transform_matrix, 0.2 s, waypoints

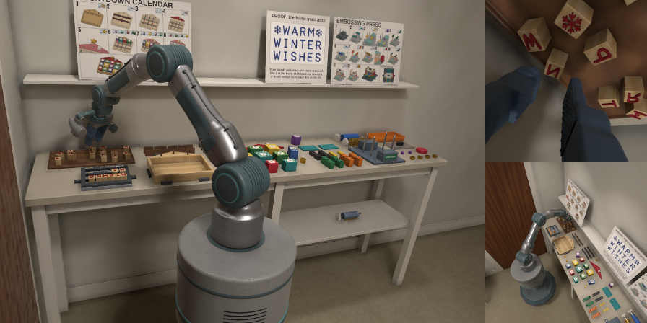R 614 505 61, 38 35 -86, -77 64 -8, 27. Base. Camera -867 212 609, 90 -21 -38, -19 -98 9
matrix: -0.520 -0.765 0.379 0.614 -0.685 0.639 0.350 0.505 -0.510 -0.078 -0.857 0.061; gripper: 0.027
base: 0.000 0.000 0.000

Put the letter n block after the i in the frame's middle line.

matrix: -0.535 -0.742 0.404 0.632 -0.601 0.671 0.435 0.513 -0.594 -0.010 -0.805 0.059
